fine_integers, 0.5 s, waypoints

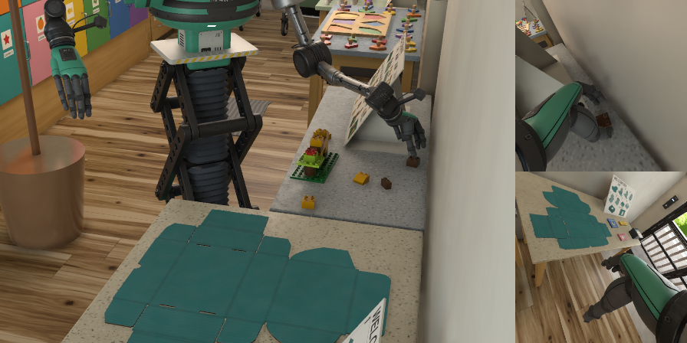R 330 -460 267, 0 0 -100, 100 0 0, 96, tips 15 -12 123, 21 106 124, 4 106 125, -13 107 122, -28 104 102. L 485 441 52, 34 24 -91, 60 -80 2, 55, tips 15 -12 124, 23 -82 125, 6 -82 125, -10 -40 66, -22 -39 60. Base. Camera 1891 -763 843, -81 40 -44, 44 90 2
33008,-46017,26651,-22205,-22213,-22,9600,1493,-1203,12306,2112,10565,12424,394,10633,12532,-1255,10668,12163,-2815,10436,10223,48486,44134,5188,-28080,-9337,-6155,5512,1516,-1203,12448,2336,-8212,12548,642,-8218,12496,-970,-3992,6615,-2152,-3930,5972,0,0,0

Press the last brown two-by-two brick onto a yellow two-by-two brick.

32985,-46058,26578,-22218,-22206,-7,9600,1492,-1200,12307,2112,10562,12425,393,10631,12533,-1256,10666,12164,-2815,10434,10224,48044,43682,3588,-28103,-9294,-6154,4538,1516,-1703,12448,2336,-7712,12548,642,-7718,12496,-978,-3977,6564,-2126,-3901,6014,0,7,-9
